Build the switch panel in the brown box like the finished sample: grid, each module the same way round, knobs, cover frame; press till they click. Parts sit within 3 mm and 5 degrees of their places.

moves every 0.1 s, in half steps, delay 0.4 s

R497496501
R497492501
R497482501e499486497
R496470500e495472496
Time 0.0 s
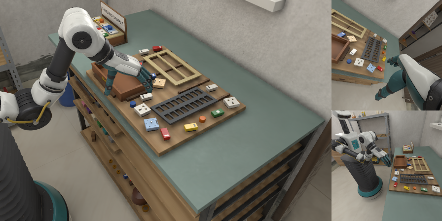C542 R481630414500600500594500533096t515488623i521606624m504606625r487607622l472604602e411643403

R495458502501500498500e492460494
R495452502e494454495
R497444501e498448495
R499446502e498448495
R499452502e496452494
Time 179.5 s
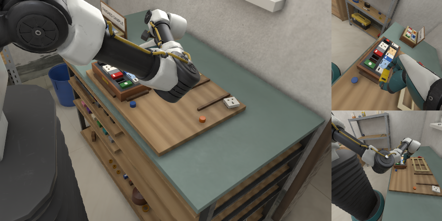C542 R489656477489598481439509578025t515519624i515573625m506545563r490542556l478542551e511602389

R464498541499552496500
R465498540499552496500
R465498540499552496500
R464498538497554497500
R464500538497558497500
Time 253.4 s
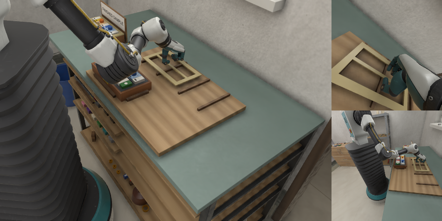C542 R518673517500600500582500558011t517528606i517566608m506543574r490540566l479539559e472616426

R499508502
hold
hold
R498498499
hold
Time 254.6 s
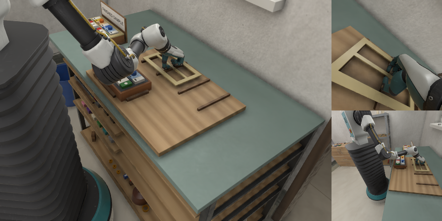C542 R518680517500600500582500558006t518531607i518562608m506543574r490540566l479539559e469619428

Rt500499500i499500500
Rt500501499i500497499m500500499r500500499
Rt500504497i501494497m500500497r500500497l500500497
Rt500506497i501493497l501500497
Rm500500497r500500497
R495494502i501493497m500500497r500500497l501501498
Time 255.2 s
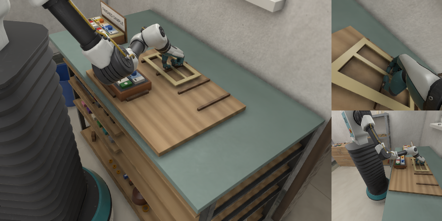C542 R518680517500600500582500558001t518534606i518558608m506543574r490540566l479539559e469619428

R487480507t500506497m500500497r500500497l500500498
R476464514t501507497m500500497r500500497l500500498
R457464524t500506498i501494497m500500497r500500497l500500498
R440474533t501505498m500500497l500501498
R449488531m500500497r500501498l500501498
R465494522t501506497i502493496m500500497l500501498
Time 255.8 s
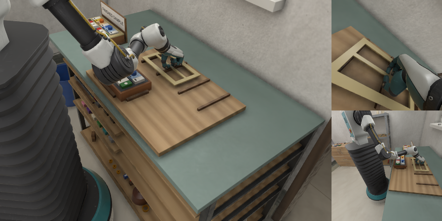C542 R517679518500600500582500557000t518534606i519556608m507543569r490540561l479540555e469619428

R484504509t501507497m500501498r499501498
R495508502i501492496l500501499
R498510499t500508497m500501499r499501499
R498506499m500501499r500502499
R497502501
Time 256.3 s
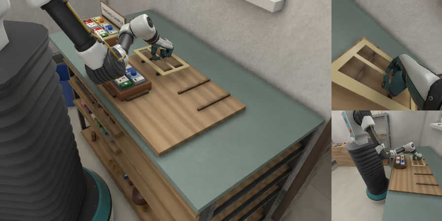C542 R506674524500600500582500557000t518534606i519556608m507543564r491541558l479541552e462623432

R497500501
hold
hold
hold
R498504499
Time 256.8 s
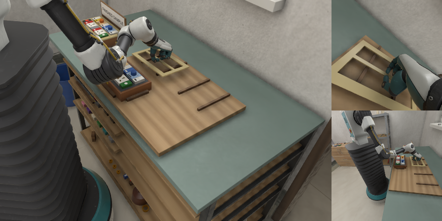C542 R505677525500600500582500558001t517535607i518556609m507545563r490543556l478542551e460624433

R498510499
R498510499
R498506499
hold
hold
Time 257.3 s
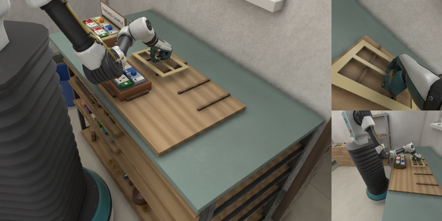C542 R505677525500600500582500558001t517535607i518556609m507545562r490543556l478542551e460624433

Rt500506497i501494496
R497498501t500502499i500498499
Rt500499500i500501500
Rt500496501i499503500
Rt500494501i499505500
Rt500490500i499512499m500499505r500500503l500498504
Rt500495499i499509499m500499506r500499504l500499503
Rt500499499m500500506r500498507l501498506
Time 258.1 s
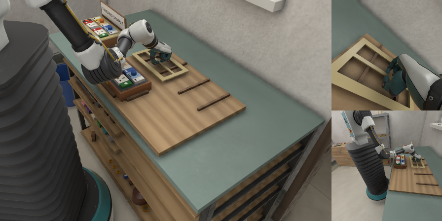C542 R505680525500600500582500558002t517534607i518557609m507545562r490543556l478542551e459624434

R498496499i500501500m500500506
R498490499m500500505r500500503l500500503
R498482499m500499504r500500502l500500502
R498472499r500500502l500500502
R498468499
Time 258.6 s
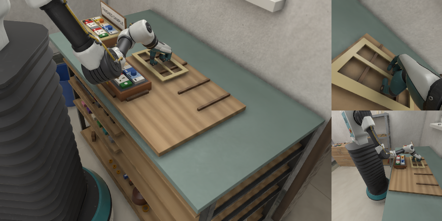C542 R505680525500600500582500558015t517526607i517568608m507544569r490541562l479539556e459624434

R499470502500498500500r500499501
R497476501r500499501
hold
R498494499
hold
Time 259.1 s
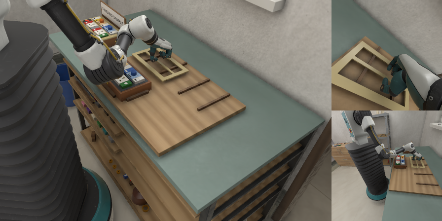C542 R505674524500600500582500558014t517527607i517568608m507543574r490541565l478539559e461624432

hold
Rt500499501i500501502m499500501
Rt501494509i500508511m499501512
Rt500480517i501523517m498515535
Rt499469515i503532513m499537546
Rt500469507i505524505m501557536
Rt498480500i505511500m502547516
Ri504505499m502528502
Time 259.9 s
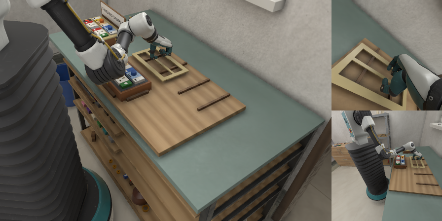C542 R505672524500600500581500558016t518525609i517570612m506543577r490540566l478539559e462623432

hold
Rm500504500
R497494501t499511501i500489501m500488500
R498492499
R502486501t500514501i500488500m500488500
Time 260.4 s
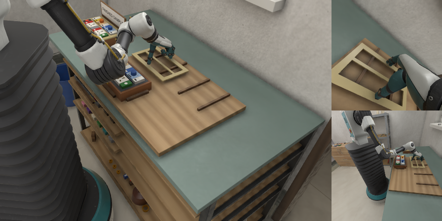C542 R505672524500600500581500558096t516489623i523604625m506602626r490540566l478539559e462623432

R506480506t500512500i500490500m500488500
R512478511t500512500i500489500m500488500
R518484517t500512500i500489500m500488500
R522488519t500511500i500489500m500488500
R522490519t500510500i500488500m500489500
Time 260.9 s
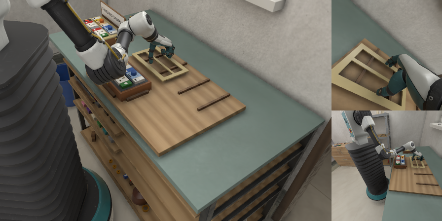C542 R505671524500600500581500558078t515500624i524593626m507593625r490540566l478539559e463623432

R523492517500502500500t500508500i500495500m500495500
R522494519t500502500i500496500m500497500
R518496517
R514496512t500503499i500496499m500496499r500500499
R511496509t500501500i500499500m500499500r500501500
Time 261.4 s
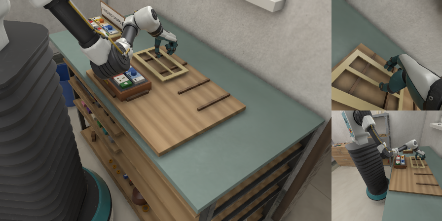C542 R510668529500600500581500558042t515518625i524575626m507574625r490540566l478539559e466621437

R510496508500500500500t500505499i500497499m500498499
R506496506t500501500i500501500m500501500r500500501
R503496504
R500500500
R498508499t500499500
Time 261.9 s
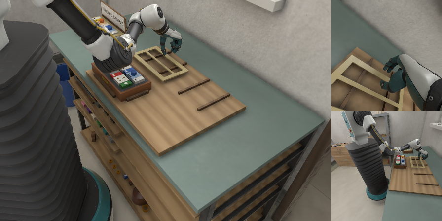C542 R516667533500600500582500558033t515522624i524570625m507570625r490540566l478539559e467619442

R498512499
R497508501
R497504501
hold
R498496499
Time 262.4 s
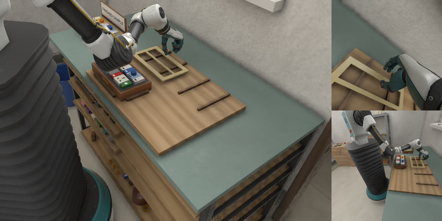C542 R517668534500600500582500558032t515523624i524571625m507570625r490540566l478539560e466619444

hold
hold
hold
R498510499
R498522499
R497524501
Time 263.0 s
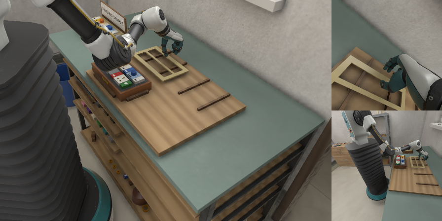C542 R517670534500600500582500558033t515523624i524571625m507570625r490540566l478539560e466619444

R497518501
R498512499
R498508499
hold
hold
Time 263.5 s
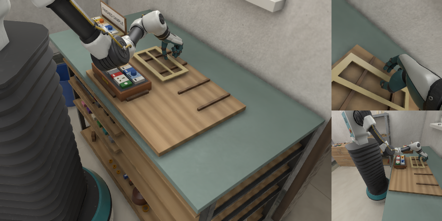C542 R517675534500600500582500558033t515523624i524571625m507570625r490540566l478539560e464620445

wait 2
Rt500504500i500496500m500496500
hold
Rt500504500i500496500m500496500
Rt500503500i500496500m500496500
Rt500503500i500496500m500496500
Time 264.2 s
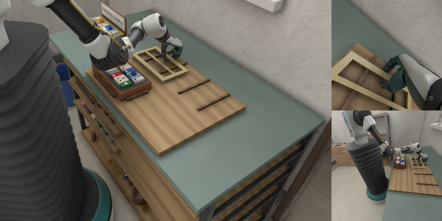C542 R517677534500600500582500558033t515523624i524571625m507570625r490540566l478539560e463620446

Rt500503500i500496500m500496500
Rt500503500i500496500m500496500
Rt500503500i500496500m500496500
Rt500499500i500495500m500501500
Rt500506499i500497499m500498499r500500499
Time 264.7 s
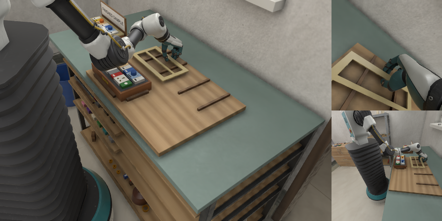C542 R517677534500600500582500558021t515528624i524565625m506564625r490540566l478539560e463620446

Rt502520494i498492497m499491496r500500497l501500498
Rt503532487i497487494m499485493
R498494499t504533485i497485494m499485493r500500497l501500497
R497478501t504533485i498483493m499484492r500500497
R497458501r500500497l500500498
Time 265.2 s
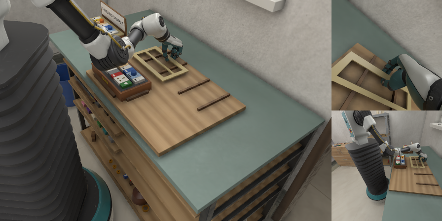C542 R517677534500600500582500558016t515530624i524560625m507561625r490540566l478539559e463620446

R493430496r500500497l500500498
R485410490r500500497l500500498
R463416473
R437440456499498497500r500501497l500501498
R420468447
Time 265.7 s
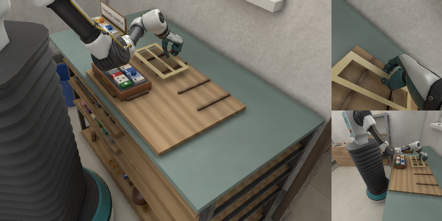C542 R517671534500600500582500558013t515532624i524560625m507560625r490540561l479539556e465620445

R414486441500500496500
R410496439r499501499l500501498
R412498440499498497500
R413498443499498497500
R415500444499498497500r500502499
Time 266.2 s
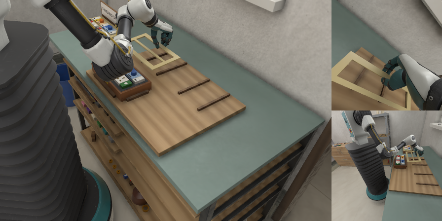C542 R503656524502600501581498558013t515532624i524560625m507560625r490541557l479540553e468619432

R428500453501500498500
R442500461501500498500
R460498473
R475498486
R487504495
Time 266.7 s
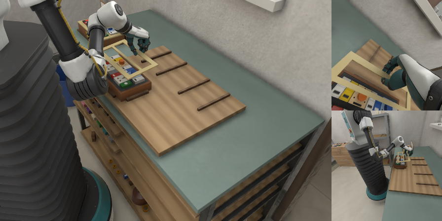C542 R480656508506600502581494559013t515532624i524560625m507560625r490542556l478541551e451627416

R496512500
R499512502
R497508501
hold
R497500501
